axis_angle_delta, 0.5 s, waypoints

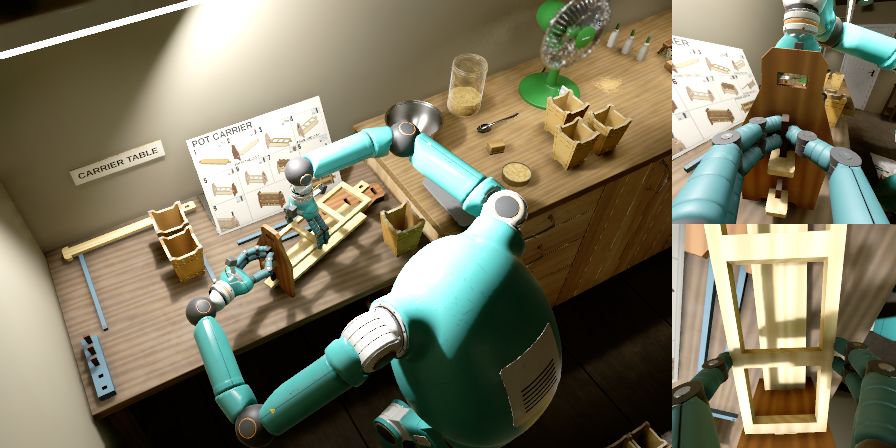R 487 68 125, 0 -3 -100, -99 -10 0, 106, tips 0 -64 145, 12 59 147, -12 59 147. L 477 213 156, 17 -98 -9, -98 -18 4, 1, tips 0 10 145, 12 -8 146, -12 -9 146. Base. Camera -416 754 1443, 49 -44 -75, -68 -73 -2

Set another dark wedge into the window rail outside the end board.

right position: 0.0 0.0 0.0; rotation: -0.35 -0.62 0.70 0.2; gripper: 9.0; thumb: 0.0 3.8 0.0; index: 0.0 -2.8 0.0; middle: 0.0 -3.0 0.0
left position: -0.2 -0.1 -1.2; rotation: 0.95 -0.29 0.09 2.1; gripper: 0.0; thumb: 0.0 -2.7 -1.6; index: 0.0 2.4 -1.4; middle: 0.0 2.5 -1.4
base: 0.0 0.0 0.0
